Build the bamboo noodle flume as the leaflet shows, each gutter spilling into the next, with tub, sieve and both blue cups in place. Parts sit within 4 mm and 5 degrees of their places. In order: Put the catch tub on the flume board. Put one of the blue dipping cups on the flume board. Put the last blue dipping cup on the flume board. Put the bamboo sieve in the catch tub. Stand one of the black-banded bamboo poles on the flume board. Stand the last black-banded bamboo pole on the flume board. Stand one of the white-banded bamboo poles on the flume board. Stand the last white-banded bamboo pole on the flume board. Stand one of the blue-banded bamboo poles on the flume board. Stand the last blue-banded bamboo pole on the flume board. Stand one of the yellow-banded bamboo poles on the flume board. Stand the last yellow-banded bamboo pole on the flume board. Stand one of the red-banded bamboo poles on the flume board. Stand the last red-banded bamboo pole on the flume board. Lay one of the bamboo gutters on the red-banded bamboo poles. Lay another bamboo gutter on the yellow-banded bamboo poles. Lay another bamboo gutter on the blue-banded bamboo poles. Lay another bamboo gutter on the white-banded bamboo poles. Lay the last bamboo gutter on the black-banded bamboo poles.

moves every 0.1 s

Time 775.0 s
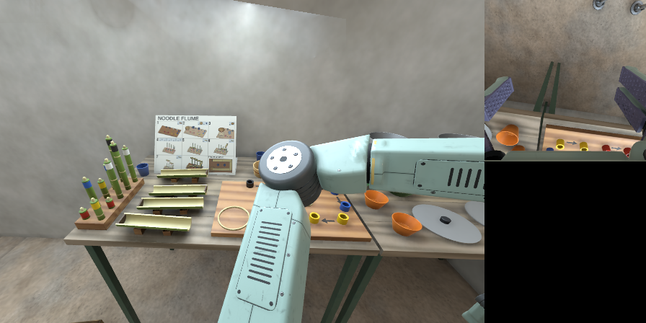C529 R596583283500600500401500484120e519547323 E492529

hold
B503500500
B512501500
B524502500
B536503500
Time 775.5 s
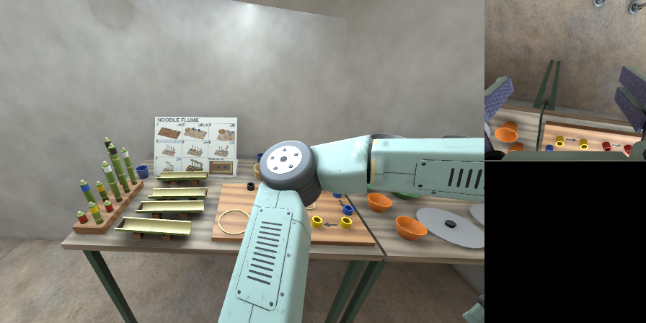C528 R596583283500600500401500484120e519547324 E492529

B546504500
B556505500
B562506499
B567506499
B568506500
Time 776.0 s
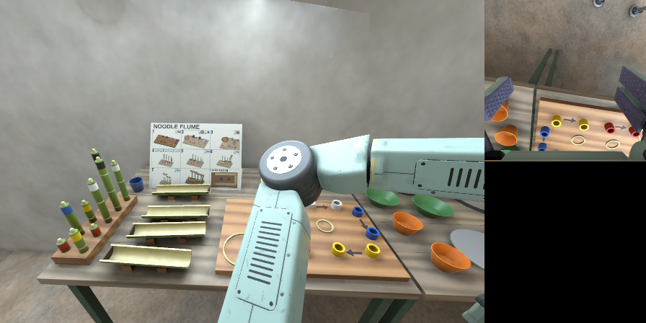C529 R596583283500600500401500484120e520547320 E492529

B568506500
B565506500
B560505499
B554505500
B545504500
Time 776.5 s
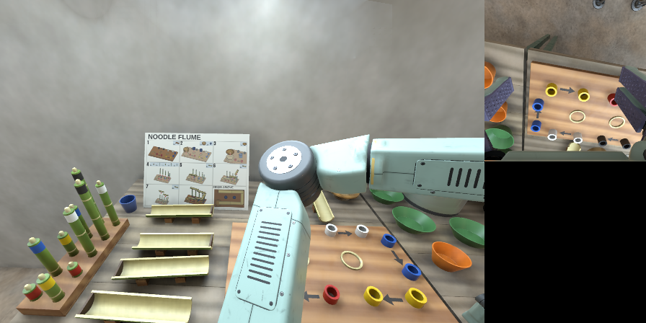C529 R596583283500600500401500484120e520547321 E492529

B535503500
B523502500
B510501500
hold
hold
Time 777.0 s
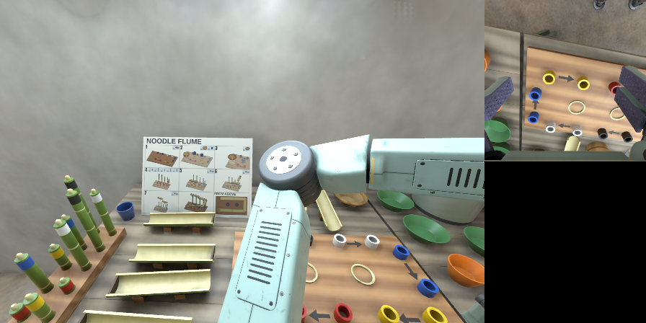C529 R596583283500600500401500484120e519547323 E492529

hold
hold
hold
E500501
E500514
E501539
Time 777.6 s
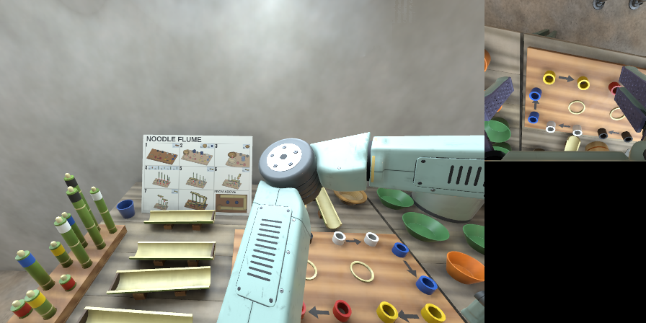C530 R596583283500600500401500484120e519546323 E492530

E501565
E501575
E501562
hold
hold
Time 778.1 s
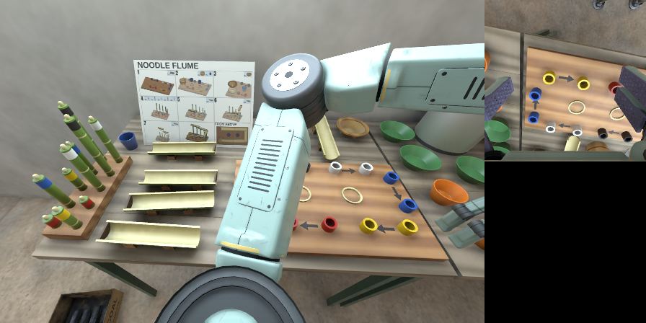C547 R596576285500600500401500485120e520540326 E492547

hold
hold
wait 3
R497501504
R494502510
R488504520500500499500
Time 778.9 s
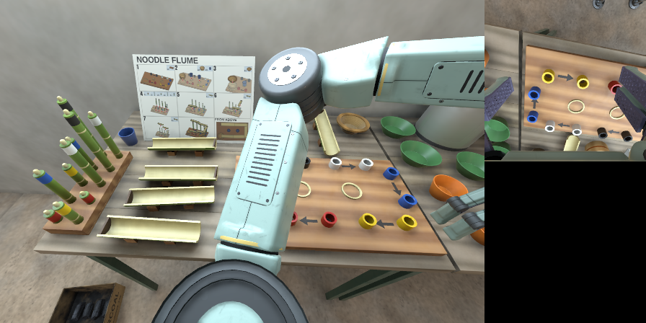C548 R595576287500600500401500485120e518540327 E492548

R482506529500500498500
R476509539500500498500
R472510545501500498460
R470511549501500499460e452510508
R470510548500500499460e451502502
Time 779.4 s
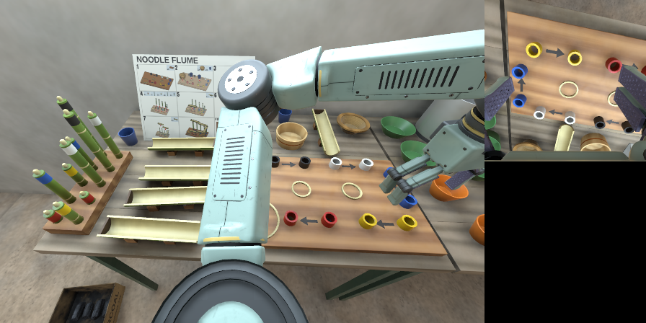C548 R583581307504600500401504485117e499547332 E492548

R469511549500500499460
R469511548501500499460
R470511548501500499460e460502495
R470510548501500499460e462497492
R469509549501499499460
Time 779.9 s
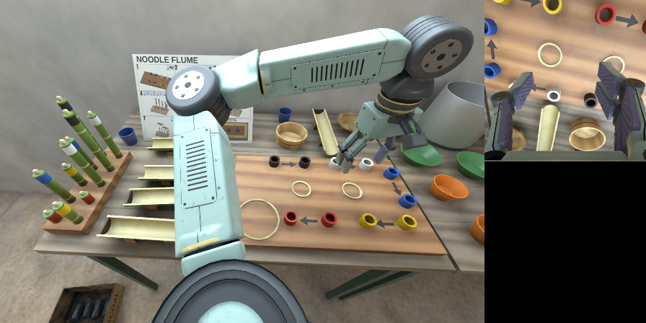C548 R567586332506600501401506485074e476549331 E492548

R470509549500499499462
R470510550
R470510549
R470510547501500499500e481499493
R470510549e482496492
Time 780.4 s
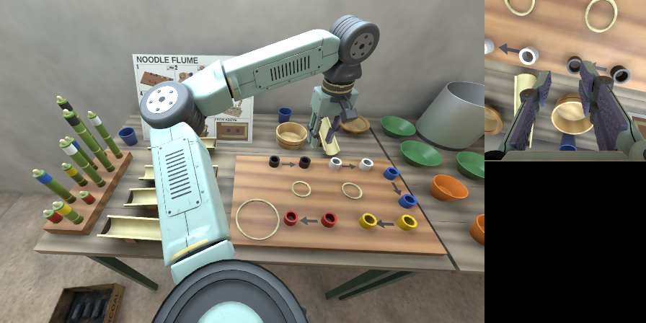C548 R551591357508600500401508485036e464554329 E492548

R470510549501500499500
R470512550501500499500
R472514548501500498500
R472516546
R476517540501500499500
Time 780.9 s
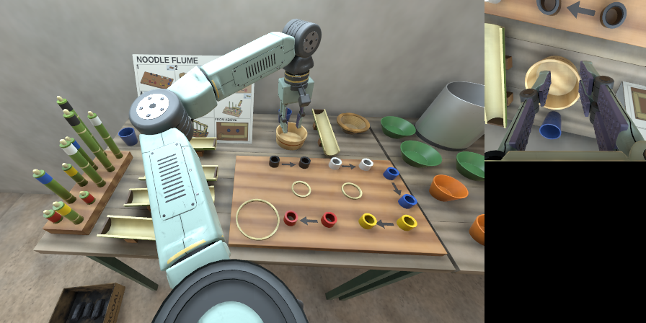C548 R535598382510599501402510485036e459558328 E492548

R482518531501500499500
R489515520501500499500
R494511511501500499500
R498506505
hold
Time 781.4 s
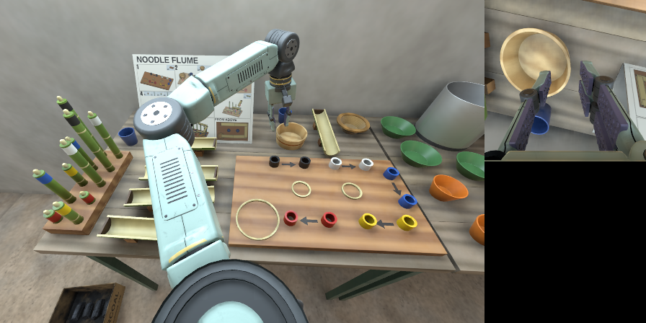C548 R529605391512599501402512485036e459562329 E492548

hold
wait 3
R501500499
hold
hold
hold
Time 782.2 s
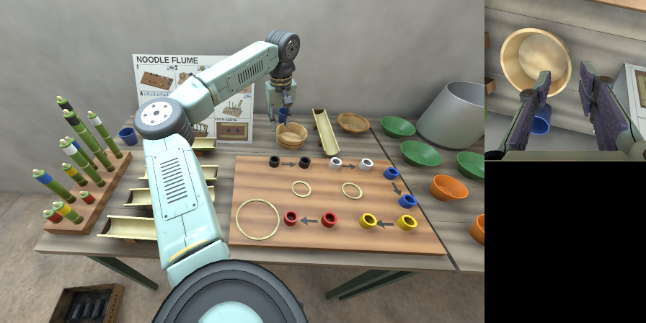C548 R530605391512599502402512485036e459562329 E492548

R500503500
R500508500
R499515501
R499519501
R499520501
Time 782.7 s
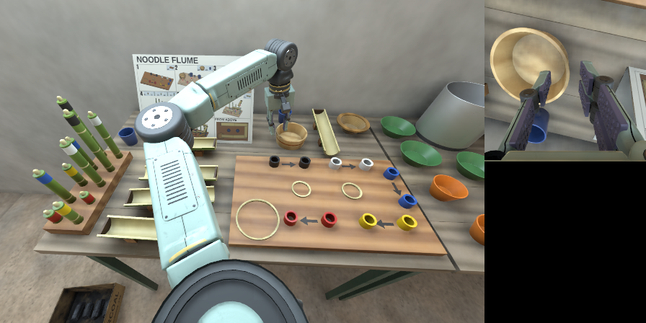C548 R529610392512599502402512485036e458565329 E492548

R500518500
R500515500
R501512500
R500508500
R500504500
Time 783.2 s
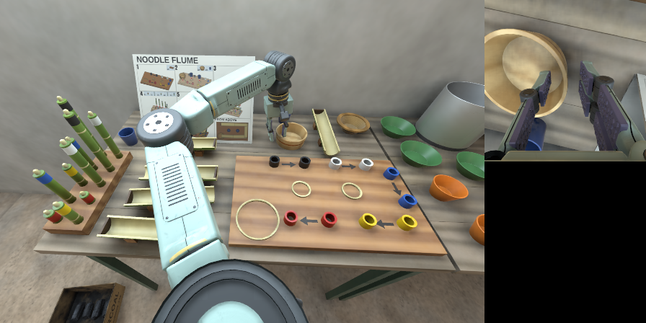C548 R529617392512599502402512485036e457569329 E492548

hold
R500501500
R500501500500500500464
hold
hold
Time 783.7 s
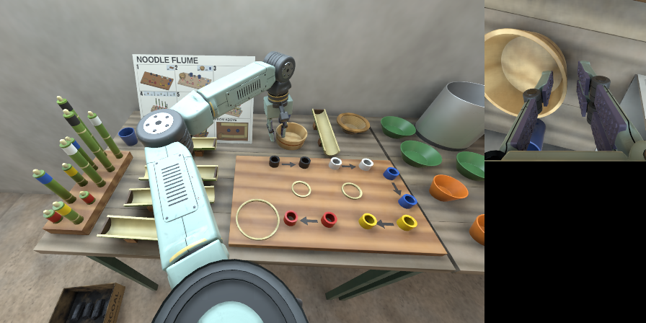C548 R529618392512599502402512485027e457569329 E492548

hold
hold
hold
hold
hold
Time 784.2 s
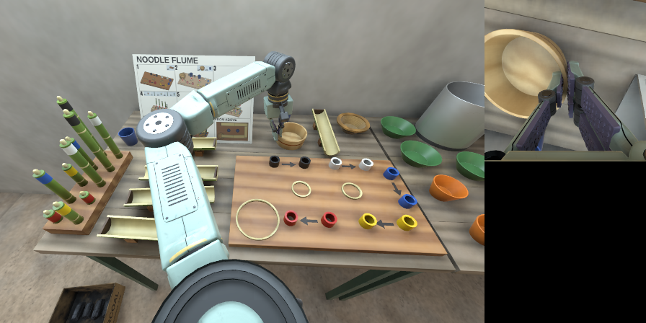C548 R529618392512599502402512485004e457569329 E492548

hold
hold
hold
hold
R500495500
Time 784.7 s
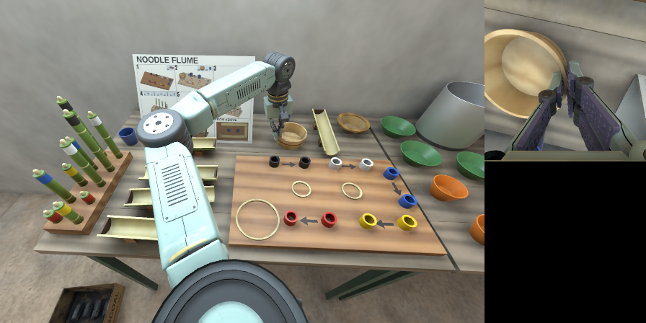C548 R529618392512599502402512485004e457569329 E492548

R500489499
R498481495500501500500
R494476489500502500500
R489472479500504499500
R484472469500506499500
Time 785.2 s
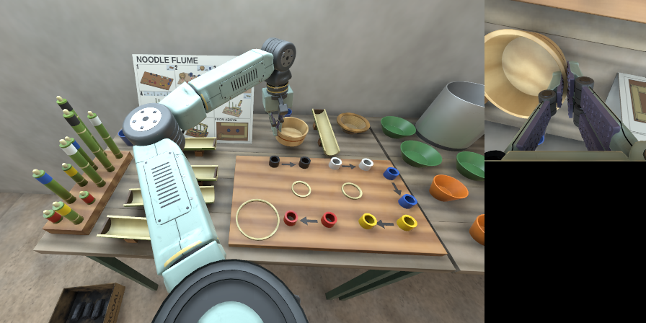C548 R527608387512599502401512488004e454564326 E492548

R480476460500508500500
R478481455499508500500
R477486452499509500500
R477490451499509500500
R477494449499509500500
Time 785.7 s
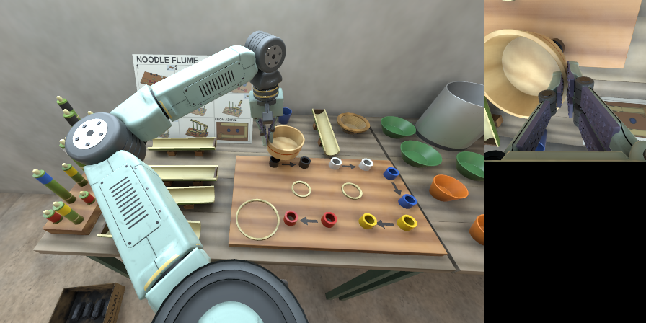C548 R515599362512599501401512504004e437561314 E492548

R477496450499508500500
R476498451499509500500e470492465
R476500451498509500500e471490462
R476501450498509500500
R476503451499509500500
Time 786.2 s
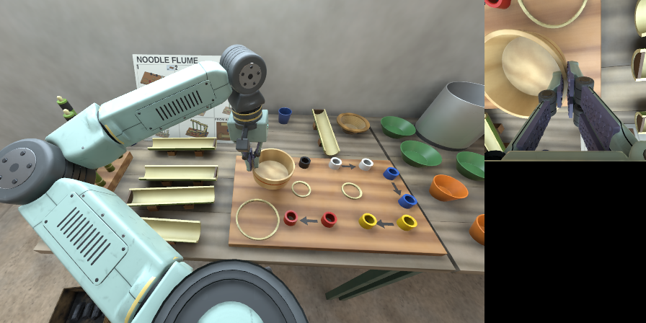C548 R505598339512599499402512518004e421560296 E492548

R477507452499510500500
R479510453499510500500e478508460
R484513461499509500500e483499462
R489516469499508500500e487501469
R495515481499506500500
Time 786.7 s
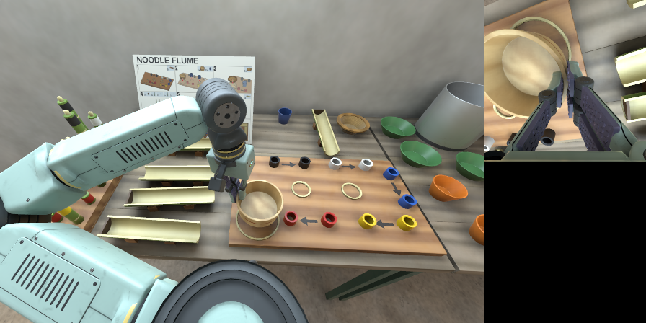C548 R495605316511599496407512534004e411564277 E492548

R499511490499504499500
R501505496
hold
R500500500
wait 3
R500503500
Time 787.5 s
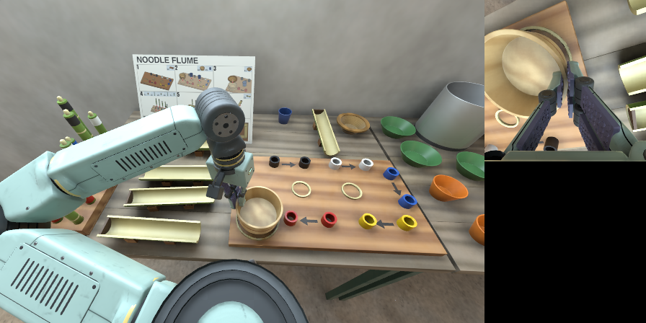C548 R495607315512599496408513536004e411566275 E492548

R500507500
R500510500
R500510500501500499500
R500509500
R500508500
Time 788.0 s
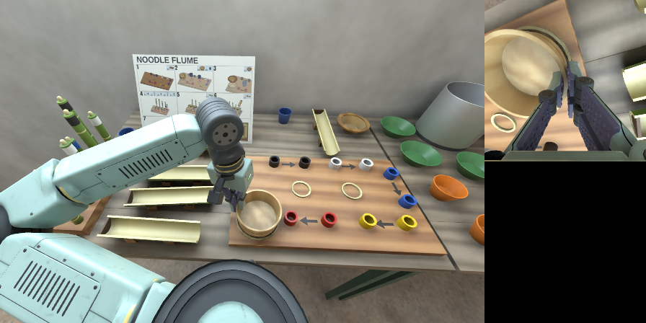C548 R495611315513599496408513536004e410569275 E492548

R500506500
hold
hold
R500501500500500500518
hold
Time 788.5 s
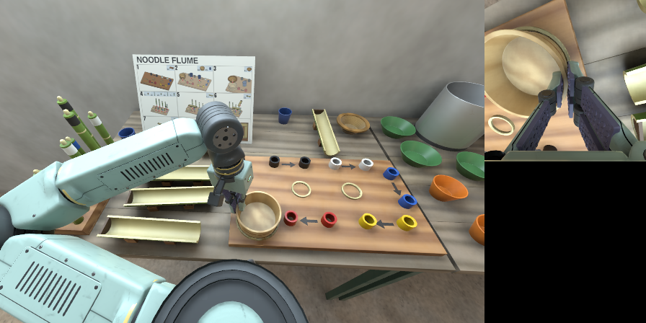C548 R495613315512599496408513536007e410570275 E492548

hold
hold
hold
hold
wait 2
R500495500
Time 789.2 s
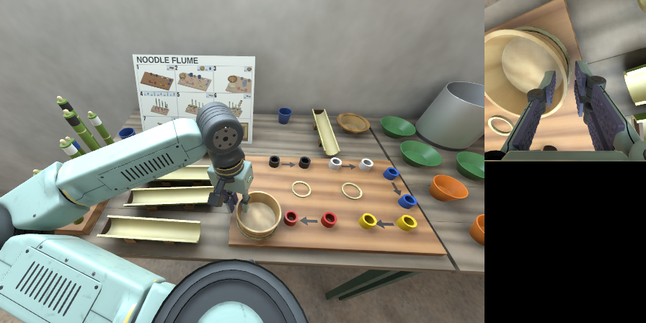C548 R495613315513599496408513536024e410570274 E492548

R500490500
R500482500
R499478501500499500500
R493477504500497500500
R485481509501495500500
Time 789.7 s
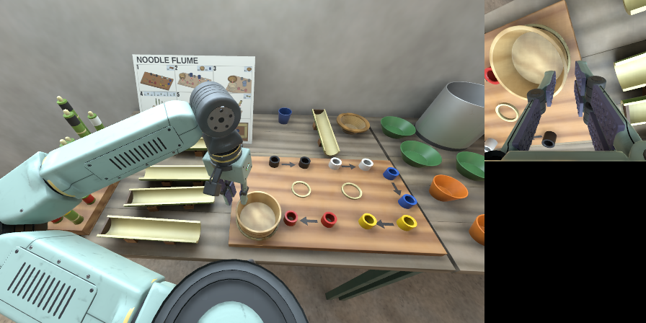C548 R494604315513599497407513535024e410566274 E492548

R474488515501492501500
R465494521502488501540e493500476
R458501525503486501540e493505474
R457506526503486501540e494508477
R462509524502488501540e495508482
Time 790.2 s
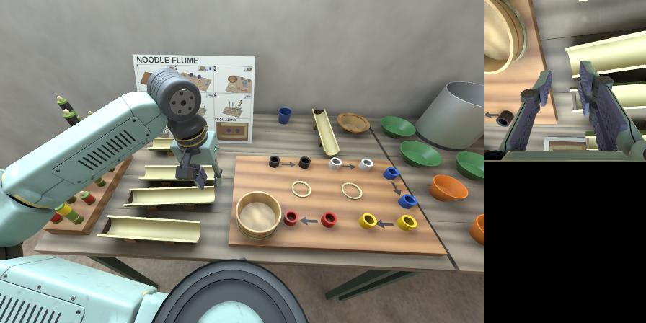C548 R474602327512599503402511514039e407567264 E492548

R470510520502490501535
R480508514502493501500
R488507508502495501500
R495504503501498501500
hold
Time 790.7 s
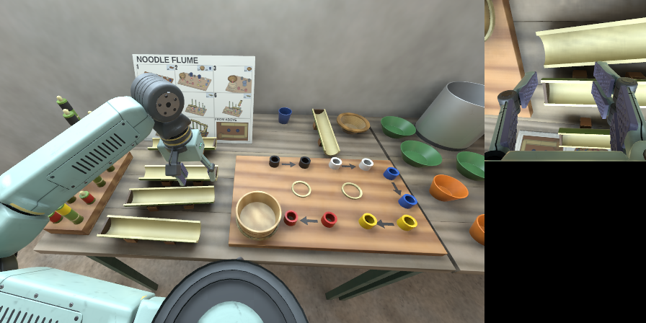C548 R467605332510599506401510505070e407570260 E492548

R500500500
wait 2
B504494500
B511485500
B517478500
B518477500
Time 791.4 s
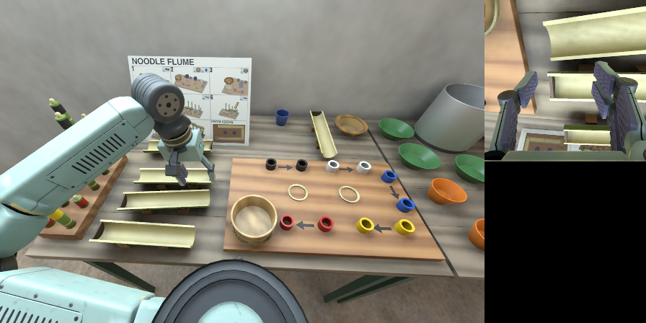C548 R467605332510599506401510505070e406570260 E492548

B513484500
hold
hold
hold
hold
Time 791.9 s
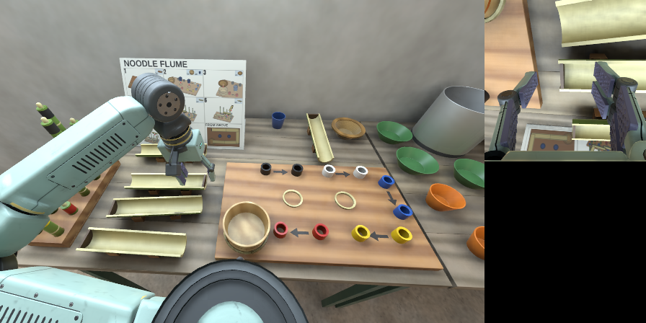C548 R467605332510599506401510505070e407570260 E492548

hold
hold
R496498503500498500500
R491495506501496500500
R481491512501493501500
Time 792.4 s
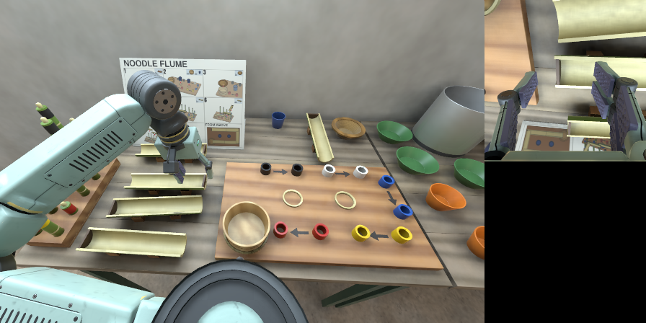C548 R464604333510599507400510502070e407569260 E492548

R472489519502490501500
R463490528502487502500
R457493534503485502500
R454498537503483502500
R454501538503483503500
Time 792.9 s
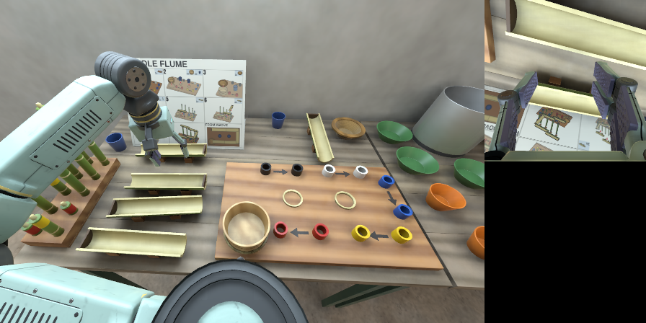C548 R444601349505599513403508477070e407566261 E492548

R455500538503485503500
R453497538503485503500
R453492535503486503500
R452487533502486503500
R452483531502486503500
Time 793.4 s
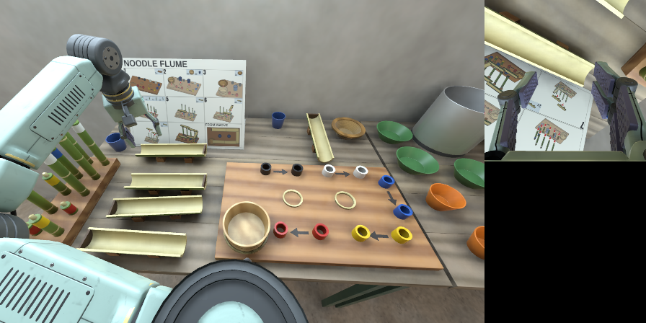C548 R419597366497599516412505453070e409562270 E492548

R451482529502486504500
R448484527503485504500
R448490525503485504500
R449502523502483504500
R451514521501483505500
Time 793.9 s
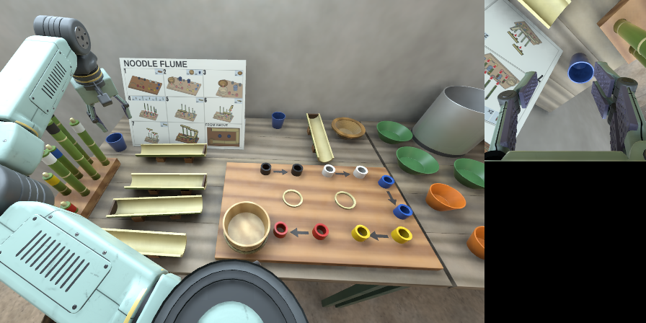C548 R393593379488598516428502431070e415557282 E492548

R460522516501485504500
R469525510502487504500
R479521506502491503500
R488515504501495502500
R496507503500498501500
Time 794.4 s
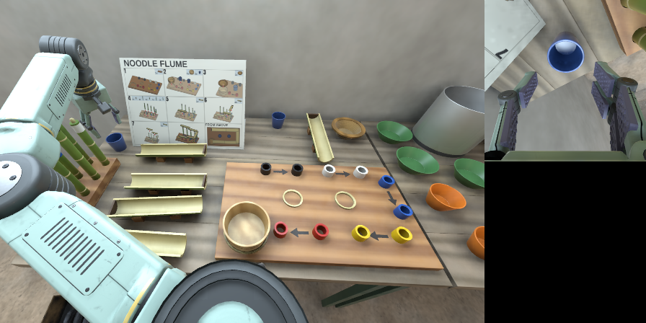C548 R381603383481597514440500420070e417561288 E492548

R499503501500499501500
hold
hold
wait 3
R499500501
hold
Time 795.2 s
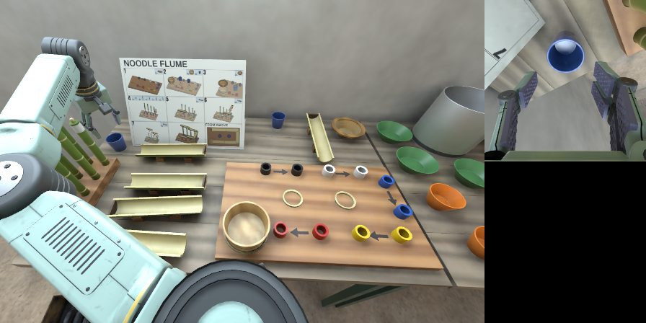C548 R381603383480597514441500420070e417561289 E492548

hold
hold
R501504500
R501509500
R501517499
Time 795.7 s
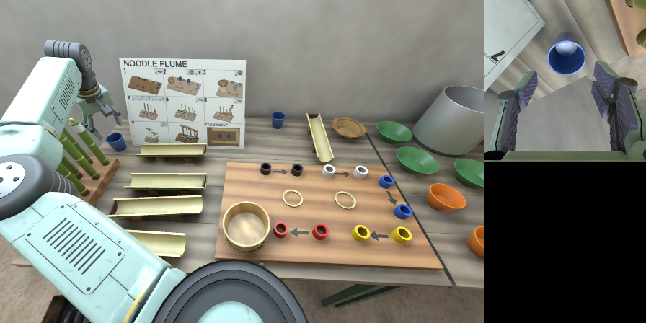C548 R381606383480597514441500420070e417562289 E492548

R500522499
R500523499
R500521500
R500516500
R500512500
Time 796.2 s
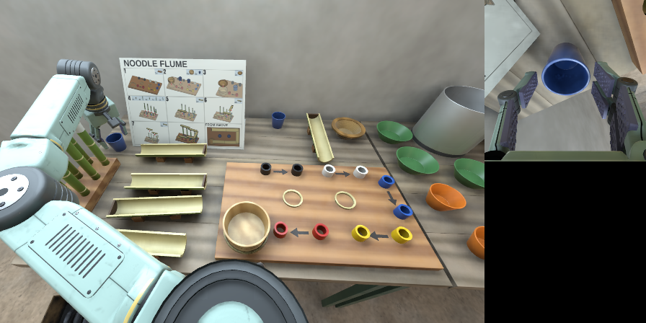C548 R381615383480597514441500420070e415567287 E492548

R500509500
R500506500
hold
hold
R500500500500500500479
hold
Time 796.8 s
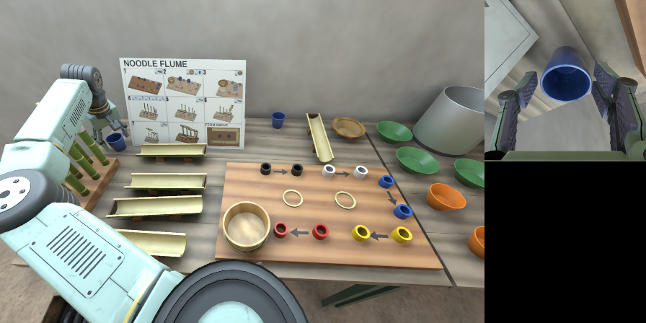C548 R381618383480597514441500420070e415568287 E492548

hold
hold
hold
hold
hold
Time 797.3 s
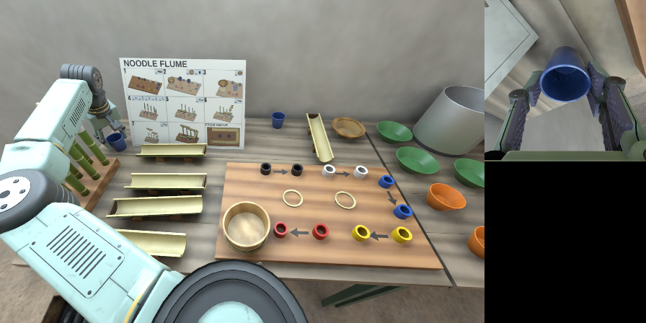C548 R381618383480597514441500420053e415568287 E492548

R500500500500500500492
hold
hold
hold
R500500500500500500504
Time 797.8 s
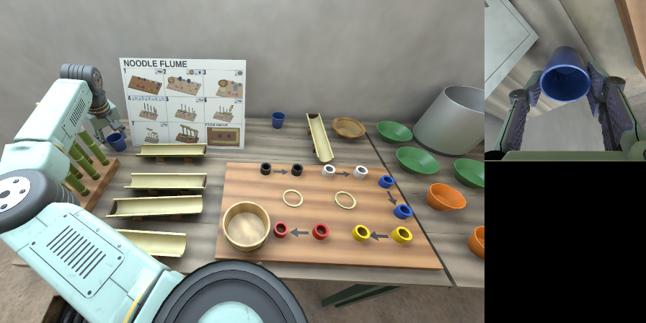C548 R381618383480597514441500420053e415568287 E492548

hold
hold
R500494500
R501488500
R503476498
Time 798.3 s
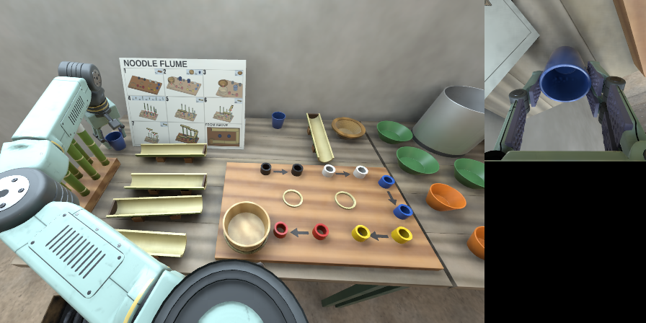C548 R381616383480597514441500420053e415567287 E492548

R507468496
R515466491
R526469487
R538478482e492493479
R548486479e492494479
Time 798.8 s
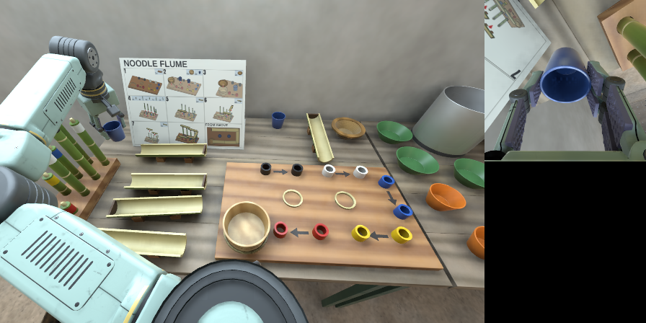C548 R391601378480597515441500420053e413560281 E492548

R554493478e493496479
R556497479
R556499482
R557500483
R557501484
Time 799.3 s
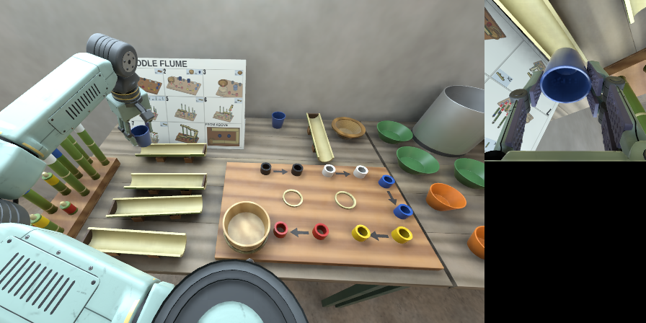C548 R419598368480597515441500420052e411557273 E492548

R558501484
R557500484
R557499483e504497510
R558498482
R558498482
